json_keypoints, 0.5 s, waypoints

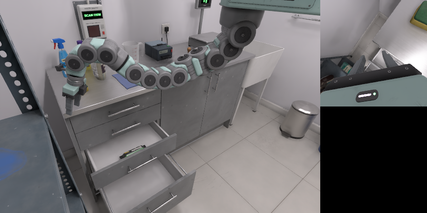R 625 493 959, 28 16 -95, 49 -87 0, 60. Base. Camera -95 810 1457, 47 -66 -58, -81 -59 2
{"arm": {"points": [590.7, 474.4, 1072.5, 605.4, 528.2, 959.1, 644.3, 458.7, 959.1]}, "base": [0.0, 0.0, 0.000]}

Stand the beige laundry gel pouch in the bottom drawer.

{"arm": {"points": [679.9, 436.5, 1204.1, 727.3, 481.9, 1096.1, 736.1, 402.8, 1096.0]}, "base": [-0.2, -0.2, 0.000]}
